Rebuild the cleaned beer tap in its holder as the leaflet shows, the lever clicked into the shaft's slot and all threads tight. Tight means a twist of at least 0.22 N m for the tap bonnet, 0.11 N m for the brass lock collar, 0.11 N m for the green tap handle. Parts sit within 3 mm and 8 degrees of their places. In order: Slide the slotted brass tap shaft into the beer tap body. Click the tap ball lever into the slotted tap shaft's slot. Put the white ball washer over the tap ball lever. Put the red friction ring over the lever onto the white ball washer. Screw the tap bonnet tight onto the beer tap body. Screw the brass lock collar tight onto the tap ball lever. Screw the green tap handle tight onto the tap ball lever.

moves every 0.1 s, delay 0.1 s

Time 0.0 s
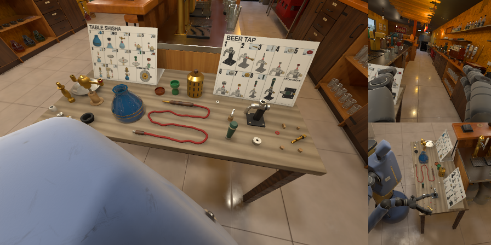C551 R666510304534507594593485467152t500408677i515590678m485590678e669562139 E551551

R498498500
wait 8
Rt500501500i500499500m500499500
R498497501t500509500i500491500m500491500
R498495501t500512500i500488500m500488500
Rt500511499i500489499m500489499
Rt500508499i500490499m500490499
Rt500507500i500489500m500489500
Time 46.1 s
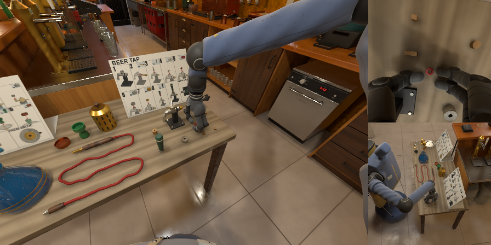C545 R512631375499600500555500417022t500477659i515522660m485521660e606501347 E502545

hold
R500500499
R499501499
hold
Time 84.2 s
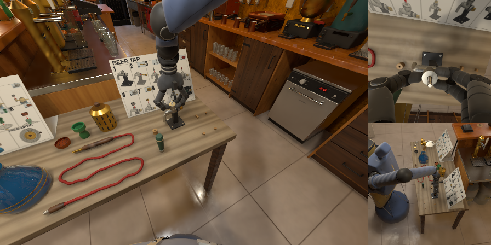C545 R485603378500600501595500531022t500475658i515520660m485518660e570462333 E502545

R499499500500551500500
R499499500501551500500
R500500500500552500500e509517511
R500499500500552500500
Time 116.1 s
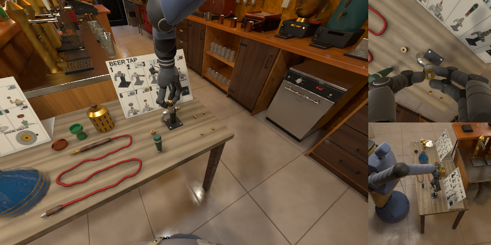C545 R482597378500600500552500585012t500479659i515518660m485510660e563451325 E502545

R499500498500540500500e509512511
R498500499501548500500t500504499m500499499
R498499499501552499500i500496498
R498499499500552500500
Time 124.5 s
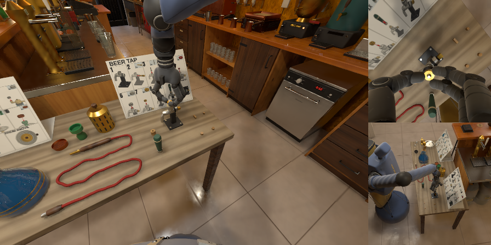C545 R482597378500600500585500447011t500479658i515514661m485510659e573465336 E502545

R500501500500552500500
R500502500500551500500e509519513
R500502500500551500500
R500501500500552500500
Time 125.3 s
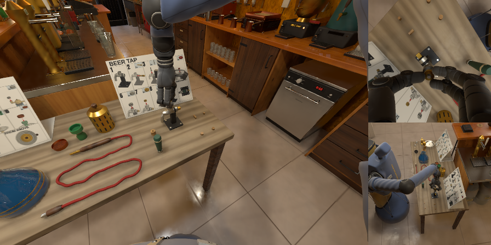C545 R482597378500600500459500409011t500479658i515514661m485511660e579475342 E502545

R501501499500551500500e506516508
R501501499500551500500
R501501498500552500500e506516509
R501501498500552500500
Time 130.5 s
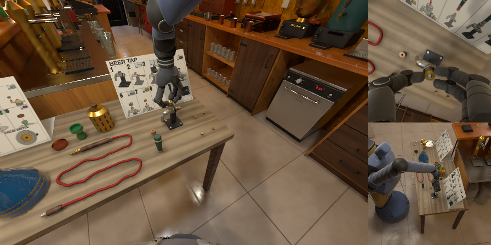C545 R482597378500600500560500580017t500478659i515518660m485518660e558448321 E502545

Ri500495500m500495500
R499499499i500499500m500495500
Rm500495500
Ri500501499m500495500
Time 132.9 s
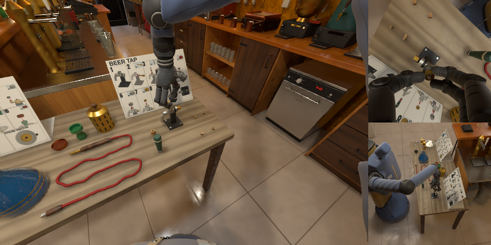C545 R482597378500600499438499421012t500479658i515515660m485512660e580477343 E502545

R501501498501551500500
R501501498500552500500e506516508
R501501498500552500500
R500501498500552499500
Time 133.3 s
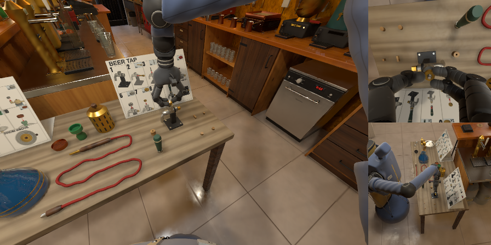C545 R482597378499600500401499483012t500480658i515515660m485512660e582482346 E502545

R500501497500551500500e504516508
R500501497500551500500
R500501497500551500500
R499501497500551500500e502515507
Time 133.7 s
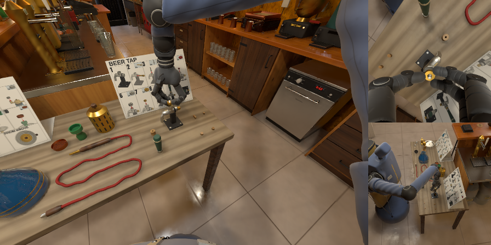C545 R482597378499600500415499553012t500480658i515515660m485512660e584489349 E502545

R499501497500550500500e500507503
R499501498500543500500e494490496
R499501498500533500500t500503499i500495498m500498500e494484493
R499501498500520499500t500501500i500499500m500499500e495486494
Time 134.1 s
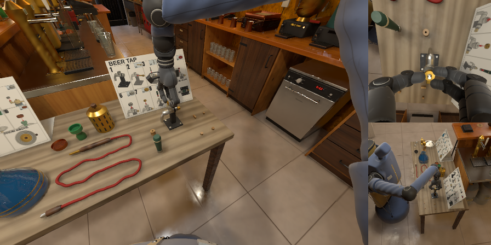C545 R482598378500600500461500592012t500480658i515515660m485512660e583486347 E502545

R499501498500509500500t500499500i500501500m500501500
R498501498500503500500t500497500i500502500m500503500e498498499
Rt500496500i500504500m500504500
Rt500494501i500507500m500507500
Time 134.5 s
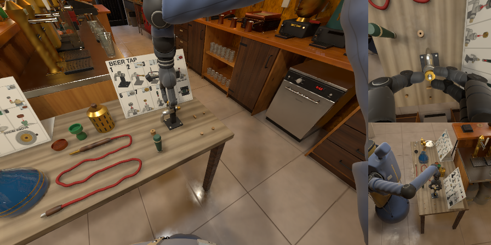C545 R482598378500600500469500595017t500477658i515517660m485515660e582483346 E502545

Rt500497500m500509500
Rt500501500i500503500m500508500
R500498499500495500500t500502500m500503500
R500497499500483500500
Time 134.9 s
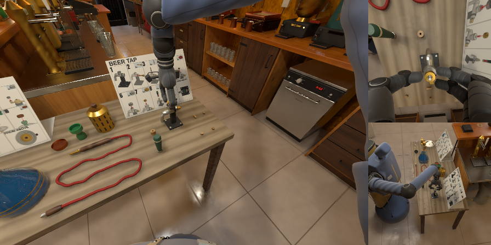C545 R482598378500600500467500594025t500476658i515523660m485523660e582483346 E502545

R499497499500470500500e497492496
R499498499500459500500
R499498500500452500500e494487494
R499499500500449500500
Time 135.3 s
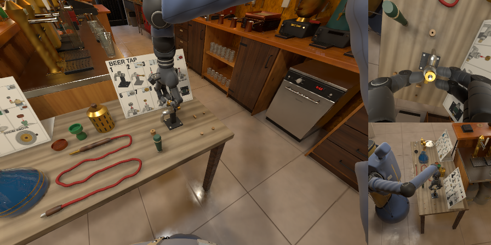C545 R482597378500600500423500563024t500476659i515523660m485523660e580479344 E502545

R499499499500449500500e493487493
R499499499500450500500
R500498499500450500500e493486492
R500499499500449500500
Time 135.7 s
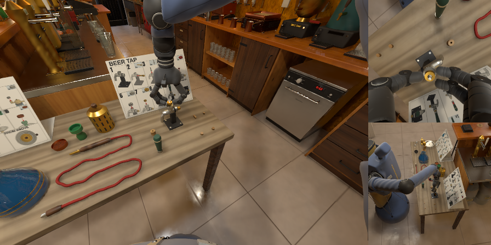C545 R482597378500600500400500495024t500476659i515523660m485523660e578473340 E502545

R499499499500449500500e491486492
R499499499500449500500
R499498499500449500500e490486491
R500499499500449500500
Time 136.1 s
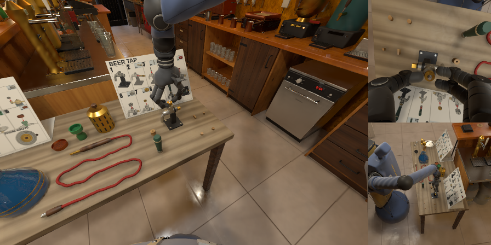C545 R482598378500600499430499429024t500476659i515523660m485523660e574466336 E502545

R499499499500450500500e489486490
R499499499500449500500
R499498499500449500500
R500499499500448500500e488486489
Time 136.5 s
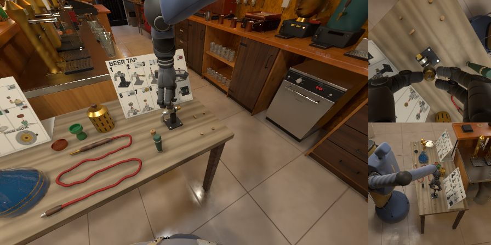C545 R482597378500600499496499400024t500476659i515523660m485523660e570460332 E502545

R500499499500447500500
R499499499500447500500
R499498500500447500500e485486489
R499499499500447500500
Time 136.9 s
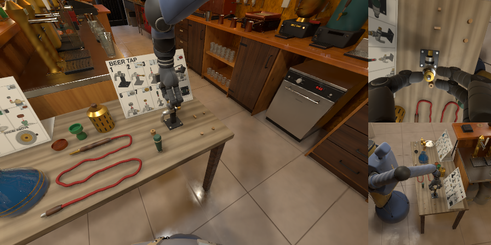C545 R482597378500600499567499425024t500476659i515523660m485523660e563453327 E502545

R499498499500447500500e484486487
R500499499500447500500
R500499499500447500500e483488487
R500499499500447500500
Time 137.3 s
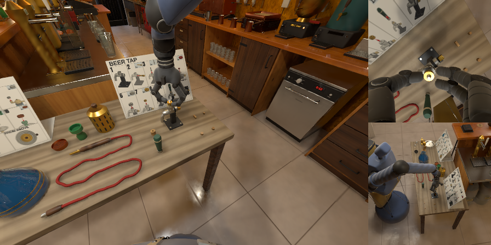C545 R482597378501600500600499492025t500476659i515523660m485523660e556447321 E502545

R499499499500446500500e481489487
R499499499499446500500
R499499499499451500500i500495500m500495500e490496494
R499499499500460501500e509506507
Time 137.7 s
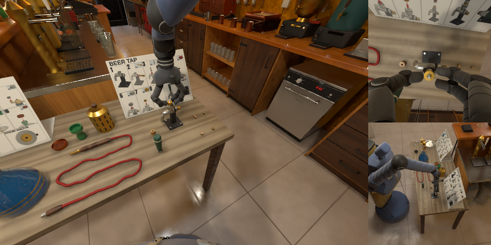C545 R482597378501600500578500563024t500476659i515522660m485522660e550443316 E502545

R500499500500472501500i500495500m500495500e519511514
R500499500500484500500i500495500m500495500e516511514
R499499499500493499500i500495500m500495500
Ri500495500m500495500
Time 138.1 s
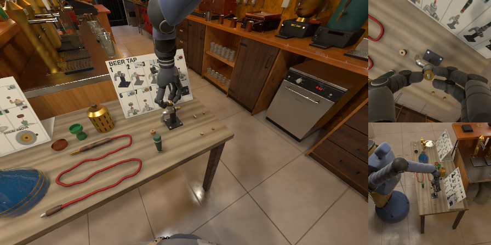C545 R482597378500600500557500582017t500476659i515516661m485515660e555446319 E502545

Ri500499500m500495500
Ri500500499m500495500
Rm500495500
R499500499500507500500t500503499i500497498m500499499e513511512
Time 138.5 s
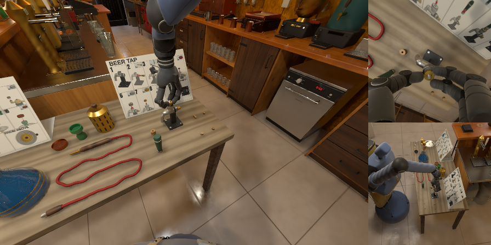C545 R482597378500600500557500582015t500476659i515516661m485511661e555446319 E502545

R498500498500520500500t500505498i500496498m500499498e530526527
R499501499500534500500m500498498e535532532
R499501499500545500500t500504499i500495498
R498501499501551500500t500505499i500495498m500496498
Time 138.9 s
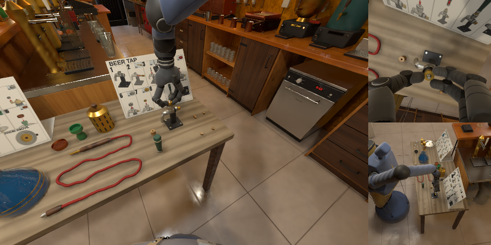C545 R482598378500600500586500551013t500478658i515515660m485511660e566456329 E502545

R498501499501554500500t500505498
R498501499500554500500t500505498e511519514
R499501500500554500500i500494497
R499501500500554499500i500494498m500495498
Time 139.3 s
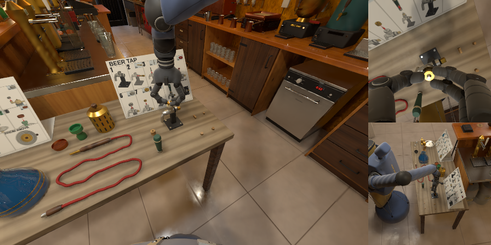C545 R482597378500600500597500477013t500478658i515515660m485512660e572462334 E502545

R499501500500553500500
R499501500500552500500e509517512
R499501500500551500500
R499501500500552499500
